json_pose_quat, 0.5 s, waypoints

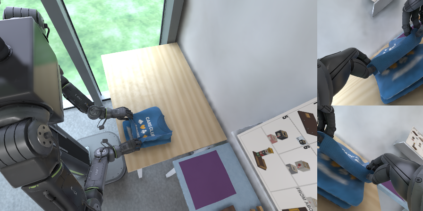R 340 -146 883, 57 12 -81, 82 5 58, 3, tips 9 36 103, 23 48 106, 4 54 107, -11 44 102, -23 44 91. L 338 6 883, 56 -16 -81, -81 10 -58, 1, tips 17 -38 102, 16 -53 106, 4 -50 105, -11 -46 102, -23 -47 92. Base. Camera 300 -397 1803, 22 42 -88, 94 -32 9
{"right": {"position": [0.340, -0.146, 0.883], "rotation": [0.176, 0.642, 0.704, 0.249], "gripper": 0.003, "thumb": [0.009, 0.036, 0.103], "index": [0.023, 0.048, 0.106], "middle": [0.004, 0.054, 0.107], "ring": [-0.011, 0.044, 0.102], "little": [-0.023, 0.044, 0.091]}, "left": {"position": [0.338, 0.006, 0.883], "rotation": [0.169, -0.621, 0.722, -0.254], "gripper": 0.001, "thumb": [0.017, -0.038, 0.102], "index": [0.016, -0.053, 0.106], "middle": [0.004, -0.050, 0.105], "ring": [-0.011, -0.046, 0.102], "little": [-0.023, -0.047, 0.092]}, "base": [0.000, 0.000, 0.000]}

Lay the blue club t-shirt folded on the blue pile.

{"right": {"position": [0.304, -0.146, 0.857], "rotation": [0.189, 0.636, 0.700, 0.264], "gripper": 0.000, "thumb": [0.016, 0.062, 0.089], "index": [0.016, 0.032, 0.098], "middle": [0.004, 0.041, 0.101], "ring": [-0.011, 0.043, 0.102]}, "left": {"position": [0.302, 0.006, 0.857], "rotation": [0.183, -0.615, 0.717, -0.272], "gripper": 0.000, "thumb": [0.016, -0.058, 0.090], "index": [0.017, -0.034, 0.098], "middle": [0.003, -0.044, 0.101]}}
